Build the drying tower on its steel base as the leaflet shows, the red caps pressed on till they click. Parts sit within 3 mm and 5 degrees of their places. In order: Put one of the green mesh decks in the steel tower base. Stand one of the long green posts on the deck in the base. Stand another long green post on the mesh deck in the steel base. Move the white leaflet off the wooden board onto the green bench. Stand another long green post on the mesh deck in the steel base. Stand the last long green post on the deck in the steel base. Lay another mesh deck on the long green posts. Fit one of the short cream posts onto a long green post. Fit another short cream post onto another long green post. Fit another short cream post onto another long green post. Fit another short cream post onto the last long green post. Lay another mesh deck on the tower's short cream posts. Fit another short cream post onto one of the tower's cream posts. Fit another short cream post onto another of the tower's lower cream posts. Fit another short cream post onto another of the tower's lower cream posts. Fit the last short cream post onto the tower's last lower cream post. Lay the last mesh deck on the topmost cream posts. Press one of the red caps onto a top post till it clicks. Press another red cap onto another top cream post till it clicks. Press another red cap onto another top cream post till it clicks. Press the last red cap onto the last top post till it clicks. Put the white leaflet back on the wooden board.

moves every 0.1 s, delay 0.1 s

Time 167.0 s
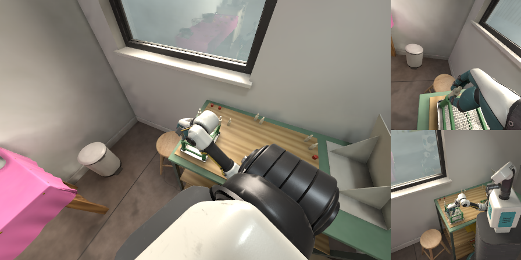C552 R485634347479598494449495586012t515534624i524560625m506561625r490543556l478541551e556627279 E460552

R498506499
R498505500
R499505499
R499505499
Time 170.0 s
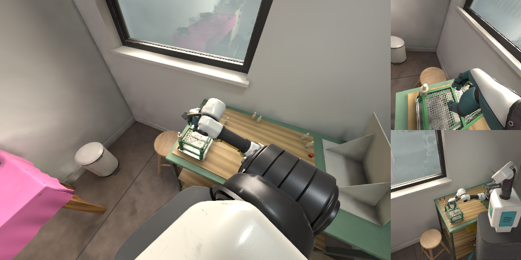C552 R499629359484599494465500594033t515523624i524570625m507571625r490541566l478539559e577611296 E460552

B457485482
B453483480
B451482479
B453483480
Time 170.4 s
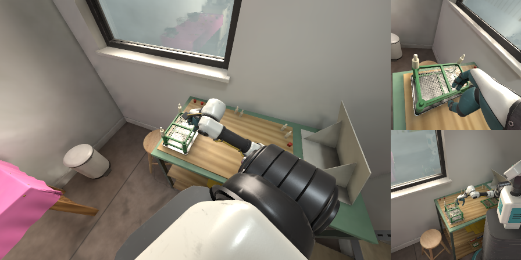C552 R498629359484599494465500594033t515523624i524570625m507571625r490541566l478539559e574610298 E460552

B455484482
B462487484
B469489487
B479492491
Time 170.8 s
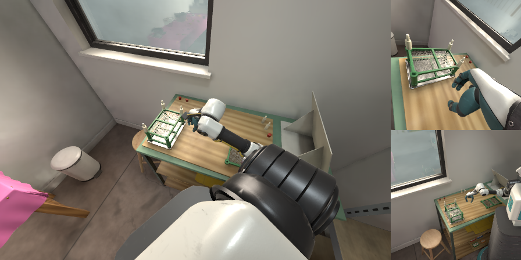C552 R497629359484598494465499594033t515523624i524570625m507571625r490541566l478539559e573611298 E460552

B489496495
B495498497
B492496497
B485491493
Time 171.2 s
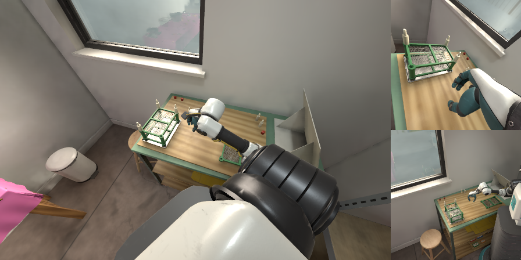C552 R497629360484599494465500594033t515523624i524570625m507571625r490541566l478539559e575612296 E460552

B477487489
B469484486
B463481484
B461479483
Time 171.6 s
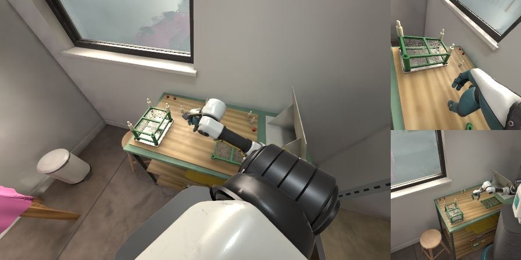C552 R499629359484599494465500594033t515523624i524570625m507571625r490541566l478539559e576610297 E460552

B459478481
B459478481
B460479482
B463481483
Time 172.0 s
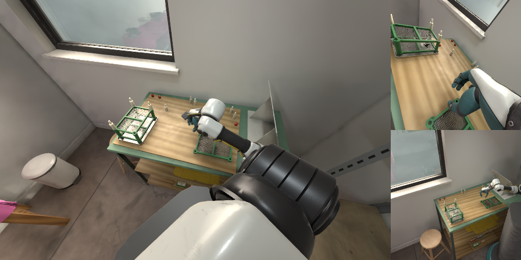C552 R498629359484598494465500594033t515523624i524570625m507571625r490541566l478539559e574611298 E460552

B468483485
B475486488
B481490492
B489495495
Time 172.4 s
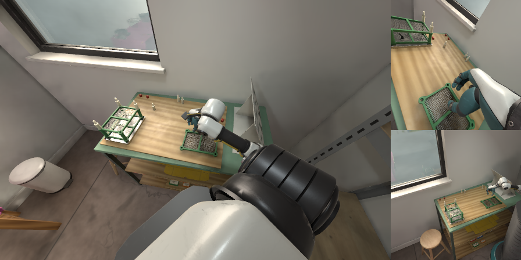C552 R497629360484598494465499594033t515523624i524570625m507571625r490541566l478539559e573611297 E460552

hold
hold
hold
hold
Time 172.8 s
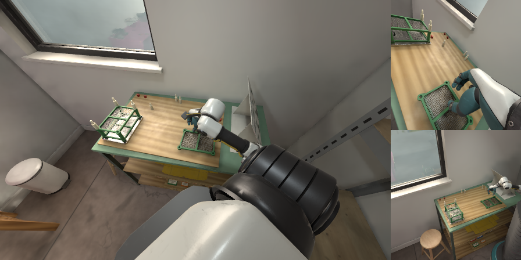C552 R498629359484599494465500594033t515523624i524570625m507571625r490541566l478539559e576612296 E460552

hold
R507501509500503499500
R514505521501507499500
R521508533501512498500
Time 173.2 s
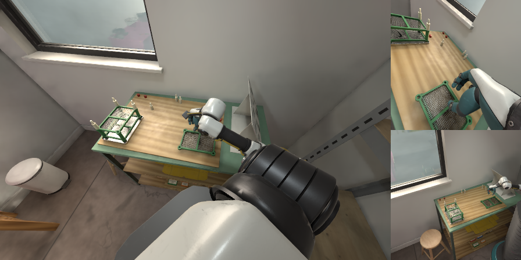C552 R500630362484599495468500595033t515523624i524570625m507571625r490541566l478539559e577610297 E460552

R526511540501515497500
R529511545501517496500
R530512546501518496500
R530511547501519496500
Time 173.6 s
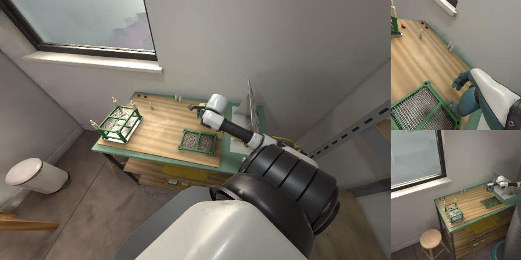C552 R511635378488599498488500599033t515523624i524570625m507571625r490541566l478539559e581604302 E460552

R530512545500519496500
R531512544500519496500
R532512544500518496500
R533513544500518496500
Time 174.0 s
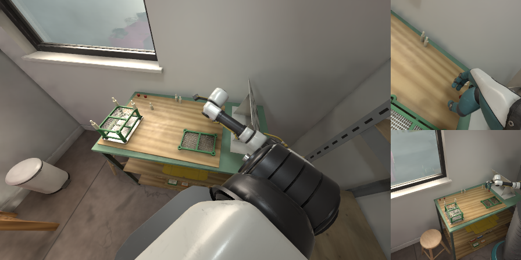C552 R524640397492600500514501599033t515523624i524570625m507571625r490541566l478539559e573607307 E460552

R533513543500518496500
R532514542500518496500
R530514539500517496500
R524514530500513497500
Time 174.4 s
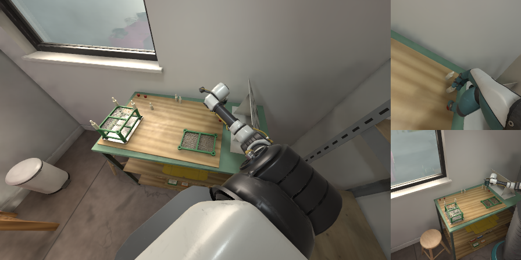C552 R538646415497600500538501592033t515523624i524570625m507571625r490541566l478539559e561608314 E460552

R516512519500509497500
R507506508
R501501502
hold
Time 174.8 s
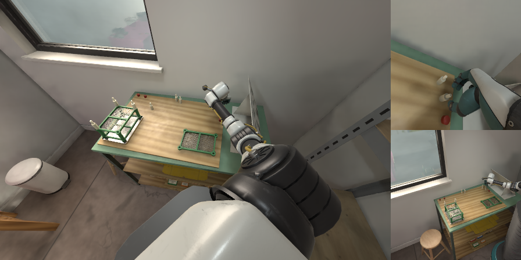C552 R545650422500600500548500588033t515523624i524570625m507571625r490541566l478539559e551606320 E460552

R499498498500500500500
hold
hold
R499510498
R499523498t500503500i500498500m500497500
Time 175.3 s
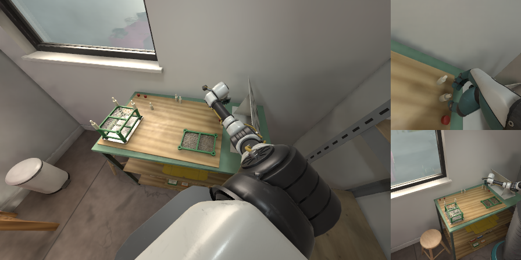C552 R544651422500600500548500588033t515523624i524570625m507571625r490541566l478539559e550607320 E460552

R498530498m500498500
R498526498i500496500m500496500
R499518498t500503500i500496500m500495500
R500509498i500496500
